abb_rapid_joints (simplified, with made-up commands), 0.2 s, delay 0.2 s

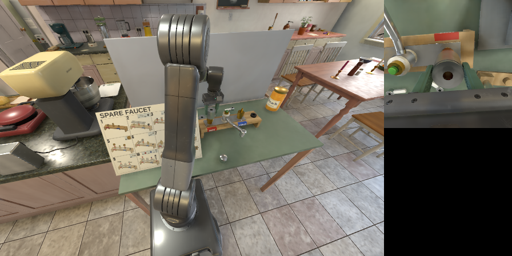R joints 26 33 81 0 66 -27, 480 -278 172, 0 0 -100, -1 100 0, 53. Torso joints 540. Base. Head -14 46. Camera -90 -20 662, 68 -16 -72, -24 -97 0
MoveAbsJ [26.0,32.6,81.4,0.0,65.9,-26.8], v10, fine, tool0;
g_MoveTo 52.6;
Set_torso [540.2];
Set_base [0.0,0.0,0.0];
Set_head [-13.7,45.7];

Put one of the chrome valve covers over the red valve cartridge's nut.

MoveAbsJ [26.0,32.9,81.6,0.0,65.4,-26.8], v10, fine, tool0;
g_MoveTo 43.1;
Set_base [0.0,-0.2,0.0];
